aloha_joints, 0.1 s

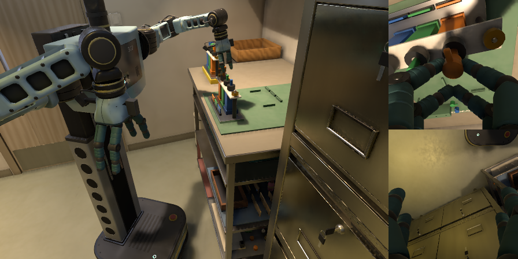R joints 91 94 -67 136 -72 107 134, 302 -329 1093, 0 0 -100, 0 100 0, 112, tips 19 -66 131, 19 66 131, -19 66 131, -19 -66 131. L joints 87 98 -75 123 -89 90 127, 387 407 1053, 20 1 -98, -19 98 -2, 15, tips 18 15 130, 19 -16 131, -19 -5 127, -19 6 127. Torso joints 717. Base. Camera 605 -694 1402, -29 80 -52, 95 31 -6
[1.513, 1.705, -1.302, 2.152, -1.550, 1.565, 2.214, 0.13, 0.018, 0.015, 0.130, 0.019, -0.016, 0.131, -0.019, -0.005, 0.127, -0.019, 0.006, 0.127, 1.594, 1.642, -1.164, 2.369, -1.254, 1.868, 2.346, 1.00, 0.019, -0.066, 0.131, 0.019, 0.066, 0.131, -0.019, 0.066, 0.131, -0.019, -0.066, 0.131, 0.717, 0.000, 0.000, 0.000]

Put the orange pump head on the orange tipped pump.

[1.503, 1.709, -1.313, 2.154, -1.560, 1.545, 2.212, 0.00, 0.018, -0.003, 0.123, 0.019, 0.014, 0.115, -0.019, 0.010, 0.118, -0.019, -0.011, 0.118, 1.593, 1.638, -1.164, 2.368, -1.255, 1.869, 2.348, 1.00, 0.019, -0.066, 0.131, 0.019, 0.066, 0.131, -0.019, 0.066, 0.131, -0.019, -0.066, 0.131, 0.717, 0.000, 0.000, 0.000]
